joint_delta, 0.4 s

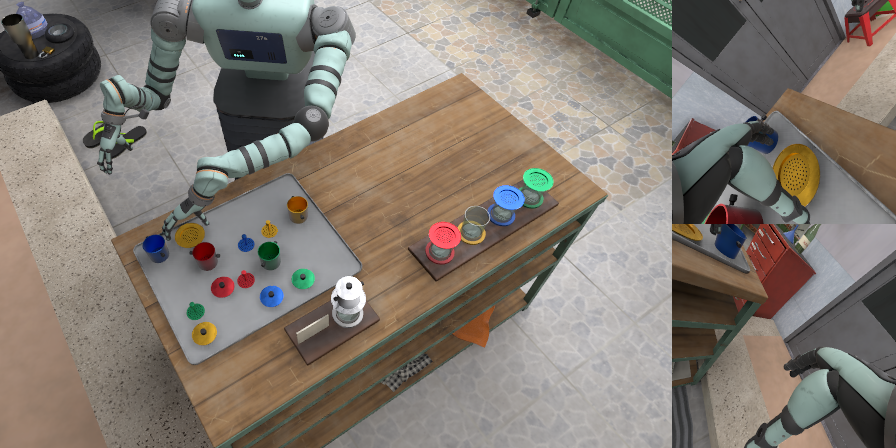R joints 14 22 21 137 64 -132 66, 425 -368 794, 0 0 -100, 94 -33 0, 81, tips 13 -10 103, 18 89 104, 3 90 105. L joints 89 17 -61 56 90 -65 15, 634 -91 798, -2 3 -100, -56 83 4, 81, tips 4 -1 105, 18 -110 90, 3 -106 101. Torso joints 147. Base. Camera 1384 381 1961, -57 -6 -82, -11 99 0

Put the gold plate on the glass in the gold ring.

L498504500505500499501500t500500500i500501501m500501500 B500500500
